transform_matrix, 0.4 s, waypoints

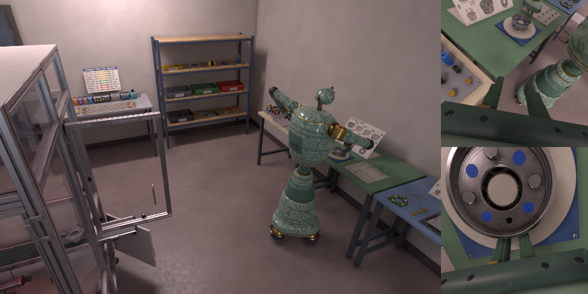R 428 -30 881, 0 10 -99, 100 -4 0, 15. L 184 464 1078, 38 -66 -65, -86 -51 0, 40. Base. Camera -1528 -1557 2198, 35 80 -49, 92 -40 0
right matrix: 0.036 0.999 0.002 0.428 0.994 -0.036 0.105 -0.030 0.105 -0.002 -0.994 0.881; gripper: 0.015
left matrix: 0.328 -0.863 0.385 0.184 -0.557 -0.506 -0.659 0.464 0.763 0.002 -0.646 1.078; gripper: 0.040
base: 0.000 0.000 0.000

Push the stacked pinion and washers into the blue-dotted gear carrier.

right matrix: 0.035 0.999 0.005 0.428 0.942 -0.034 0.334 -0.034 0.334 -0.007 -0.943 0.884
left matrix: 0.328 -0.863 0.385 0.184 -0.557 -0.506 -0.659 0.463 0.763 0.001 -0.646 1.078
